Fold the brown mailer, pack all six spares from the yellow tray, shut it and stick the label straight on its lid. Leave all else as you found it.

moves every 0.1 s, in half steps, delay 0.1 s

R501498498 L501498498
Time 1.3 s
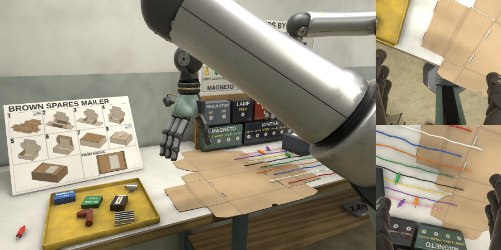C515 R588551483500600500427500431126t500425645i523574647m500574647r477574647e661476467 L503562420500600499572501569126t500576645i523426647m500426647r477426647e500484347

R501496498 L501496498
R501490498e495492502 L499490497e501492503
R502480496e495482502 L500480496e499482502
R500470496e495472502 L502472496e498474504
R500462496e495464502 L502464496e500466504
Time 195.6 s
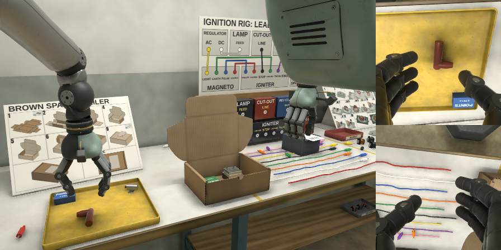C515 R594561454500600500417500444045t500468645i523531647m500531647r477531647e659459464 L439581397500600500404499471055t500537645i523465647m500464647r477465647e431469336

L503528499t500495500i500505500m500505500r500505500
L503546497t500495500i500505500m500505500
L503558497t500495500i500505500m500506500r500505500
L503558499t500497499i500502499m500502499r500501499
L500548500t500490498i500505499m500506499r500505499
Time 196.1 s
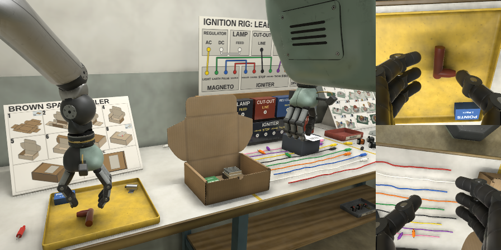C515 R594561454500600500417500444045t500468645i523531647m500531647r477531647e659459464 L439591397500600499404499471045t500532645i523469647m500469647r477469647e431473339

L501538498t500497500i500503500m500502500r500503500
L503530497t500495499i500503500m500503500e503510519
L503516497t500502501i500500501m500500501
Lm500499500
Lm500499500
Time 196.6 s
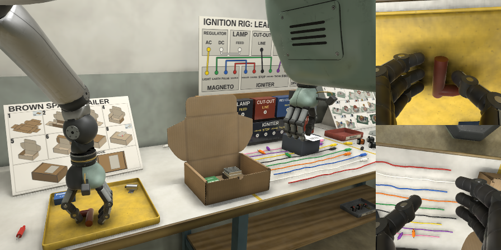C515 R594561454500600500417500444045t500468645i523531647m500531647r477531647e659459464 L440601397500600500404500471035t500527644i523474646m500474646r477473646e432476344

Lt500501500
Lt500498500i500501500m500502500r500501500
Lt500494500i500505500m500505500r500505500
Lt500491500i500508500m500509500r500508500
Lt500489500i500512500m500511500r500511500
Lt500489500i500512500m500511500r500512500
Lt500494498i500502499m500502499r500503499
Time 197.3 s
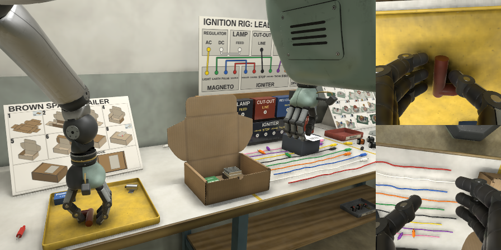C515 R594561454500600500417500444045t500468645i523531647m500531647r477531647e659459464 L440601397500600500404500471023t500522645i523480646m500481647r477480647e432476344

Lt500488495i500505498m500506498r500506498
Lt500483493i500506497m500507497r500507497
L501500498t500485494i500508498
Lm500508498
L501498498t500487495
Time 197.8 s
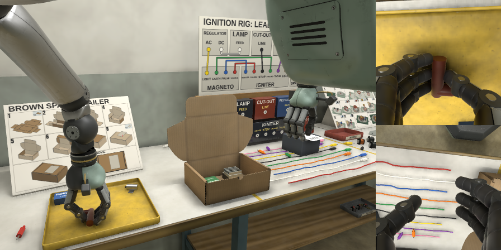C515 R594561454500600500417500444045t500468645i523531647m500531647r477531647e659459464 L440601397500600500404500471013t500515644i523484646m500485646r477485646e432476344

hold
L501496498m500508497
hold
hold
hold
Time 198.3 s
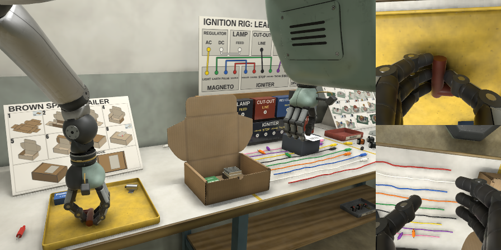C515 R594561454500600500417500444045t500468645i523531647m500531647r477531647e659459464 L439600397500600500404500471013t500516644i523485646m500485646r477485646e432476344

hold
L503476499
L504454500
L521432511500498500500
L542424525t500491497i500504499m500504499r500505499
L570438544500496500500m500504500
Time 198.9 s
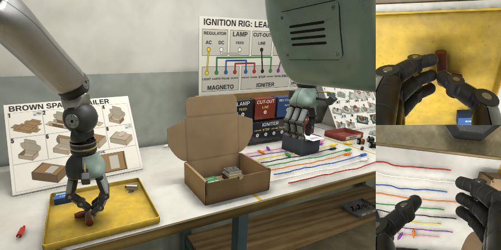C515 R594561454500600500417500444045t500468645i523531647m500531647r477531647e659459464 L441592398500600500404500471000t500506640i523491644m500491644r477491644e432473341

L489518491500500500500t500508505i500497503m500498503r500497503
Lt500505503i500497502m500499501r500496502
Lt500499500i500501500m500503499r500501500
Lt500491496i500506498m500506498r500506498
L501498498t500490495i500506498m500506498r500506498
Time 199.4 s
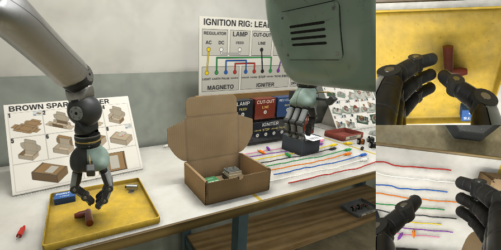C515 R594561454500600500417500444045t500468645i523531647m500531647r477531647e660459464 L442590399500600500404500470001t500508643i523490646m500490646r477490646e432473340

L502492501t500509503i500495502m500495502r500494502
L503476499t500514503i500489502m500492501r500488502
L499462497t500517503i500485502m500489501r500485502
L490458489t500516502i500486501m500488500r500487501
L484466487499502502500t500514501i500488500m500488500r500488500
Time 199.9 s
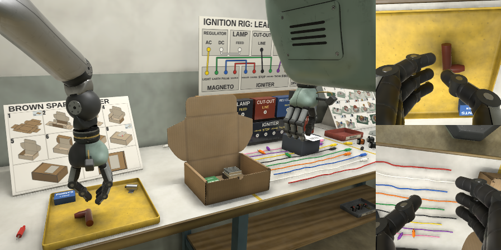C515 R594561454500600500417500444045t500468645i523531647m500531647r477531647e659459464 L442586399500600500405500470012t500515644i523485646m500485647r477485646e431472338

L489482491m500492500r500492500
hold
hold
L503498499i500499500
L501504498500496500500
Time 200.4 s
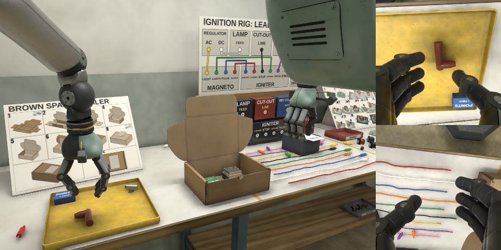C515 R594561454500600500417500444045t500468645i523531647m500531647r477531647e659459464 L439581397499600500404499471037t500528645i523474646m500473647r477474647e431470335

L501526498500488500500e500504515
L501548498500482500500e501514527
L500566500500480500500e503522534
L498570499502484501500
L500560500502490501500
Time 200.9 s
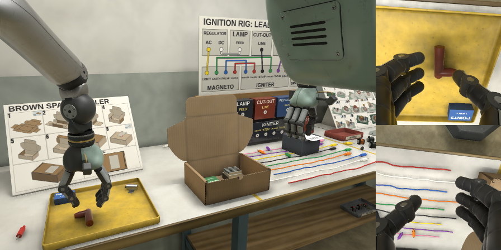C515 R594561454500600500417500444045t500468645i523531647m500531647r477531647e659459464 L439591397499600499408499460038t500528645i523473646m500473647r477473647e431473340

L501544498
L501522498
hold
hold
hold
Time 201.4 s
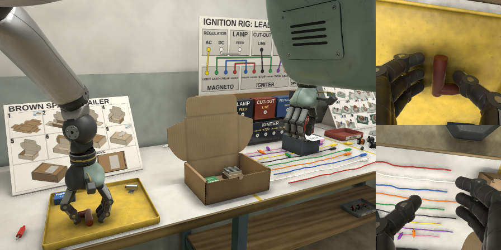C515 R594561454500600500417500444045t500468645i523531647m500531647r477531647e659459464 L439601397499600500410499456037t500528645i523474646m500474646r477474646e432477343

Lt500497499i500501500m500502500r500502500
Lt500493499i500505500m500505500r500506500
Lt500490500i500508500m500509500r500509500
Lt500489500i500511500m500511500r500511500
Lt500490500i500511500m500511500r500511500
Lt500497499i500501500m500501500r500502500
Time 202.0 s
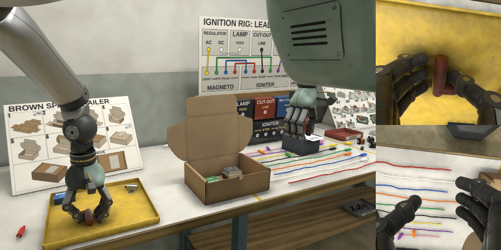C515 R594561454500600500417500444045t500468645i523531647m500531647r477531647e659459464 L439601398499600500410499456023t500521645i523480646m500480646r477481647e432477343

Lt500491497i500503499m500504499r500504499
L502496496t500485494i500505498m500506498r500506497
L503476497t500485494i500506498m500507498r500507497
L508452501i500507498m500508497r500508497
L523428512
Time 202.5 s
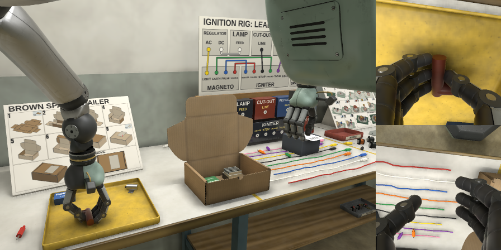C515 R594561454500600500417500444045t500468645i523531647m500531647r477531647e659459464 L439599397499600500410499456013t500515644i523484646m500484646r477485646e432476342

L545422526500502500500
L576440546i500507498e503478549
L598464560498502499500e509492580
L606472568e516502594
L607474566500502500500e521498596
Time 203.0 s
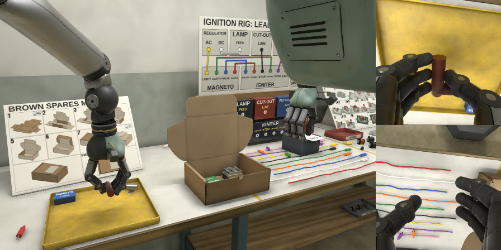C515 R594561454500600500417500444045t500468645i523531647m500531647r477531647e659459464 L453583407499600500410499457013t500515644i523484646m500485646r477485646e432471349

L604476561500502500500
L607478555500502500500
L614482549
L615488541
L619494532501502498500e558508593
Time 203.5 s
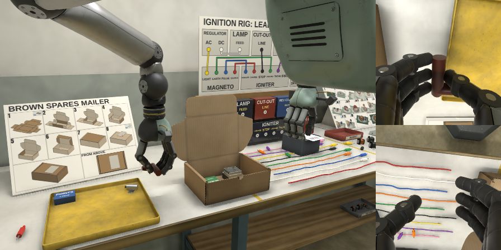C515 R594561454500600500417500444045t500468645i523531647m500531647r477531647e660459464 L482578423499600500409499459013t500515644i523484646m500485646r477485646e440472375

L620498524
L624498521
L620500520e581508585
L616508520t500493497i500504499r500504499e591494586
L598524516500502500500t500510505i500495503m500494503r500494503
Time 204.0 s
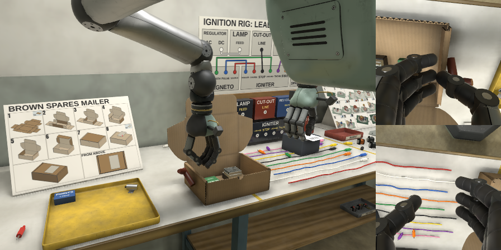C515 R594561454500600500417500444045t500468645i523531647m500531647r477531647e660459464 L515577431499600500409499459000t500505640i523490644m500491644r477492644e458475399

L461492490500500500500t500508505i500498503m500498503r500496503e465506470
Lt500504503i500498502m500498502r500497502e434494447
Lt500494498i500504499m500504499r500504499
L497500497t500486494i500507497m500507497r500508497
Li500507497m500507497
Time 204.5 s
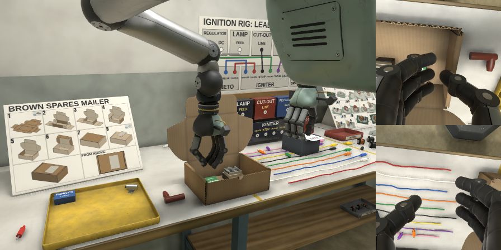C515 R593561454500600500417500444045t500468645i523531647m500531647r477531647e659459464 L516577431499600500409499459004t500510643i523489646m500488646r477489646e459474400

Lt500507503i500497501m500498501r500497501
Li500495502
L493498495501506498500t500512504i500493502m500497501r500492503
L484498491501522498500t500511502i500492501m500494500r500491501
L475498487501538498500t500511501i500490501m500491501r500490501
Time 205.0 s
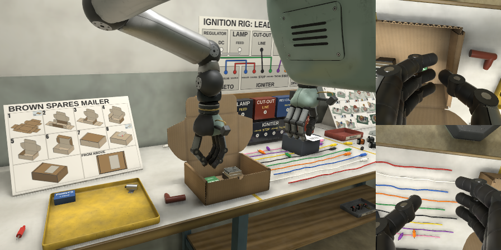C515 R594561454500600500417500444045t500468645i523531647m500531647r477531647e660459464 L516577432499600500408499461005t500511644i523489646m500488646r477490646e459474400

L467498486501554498500t500512500i500489500m500489500r500489500
L463498484501562498500t500511500i500490500m500490500r500490500
L462498481501566498500m500493500r500493500
L461500483501566498500
L461506483498566499500e481486479
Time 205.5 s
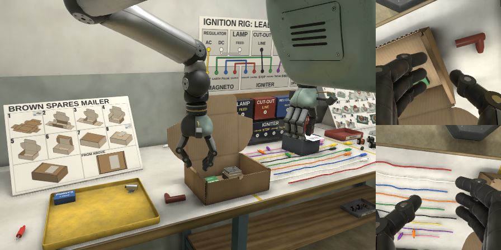C515 R594561454500600500417500444045t500468645i523531647m500531647r477531647e660459464 L508577428501600500401501510032t500525645i523476646m500476646r477476647e452471393

L463512484496568498500e486488483
L464514487499568497500e487492484
L467516486499566497500e490492487
L469518486497566497500
L472526488496566498500
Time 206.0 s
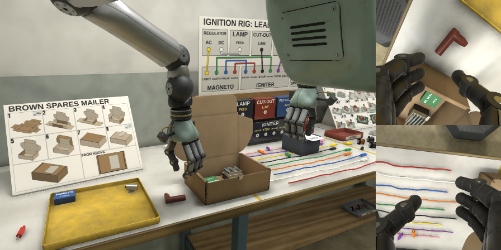C515 R594561454500600500417500444045t500468645i523531647m500531647r477531647e660459464 L498581424503600497426504567035t500527645i523474647m500474647r477474647e448468387

L480546491498566499500
L491560496498558499500e510538511
L497570497498536499500e513554510
L499568497500516500500e517554512
L499554497
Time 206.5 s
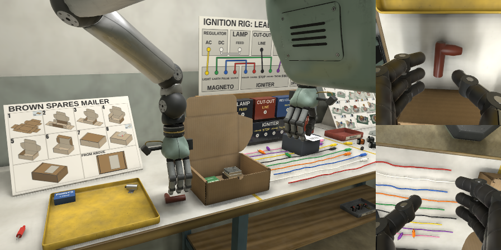C515 R594561454500600500417500444045t500468645i523531647m500531647r477531647e660459464 L494594423503600493469508595035t500527645i523474647m500474647r477474647e449475389

L501534498
L501514498
hold
Lt500502501
Lt500503501
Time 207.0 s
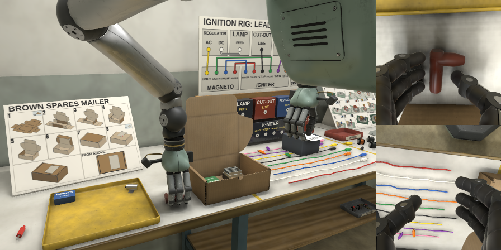C515 R594561454500600500417500444045t500468645i523531647m500531647r477531647e660459464 L493601423502600494471506596034t500526644i523474647m500474647r477474647e451480389

Lt500500501i500503500m500503500r500503500
L501504494t500496501i500506500m500506500r500506500
Lt500492501i500509500m500509500r500510500
Lt500490501i500511500m500511500r500511500
L501504492t500489500i500505500m500505500r500505500
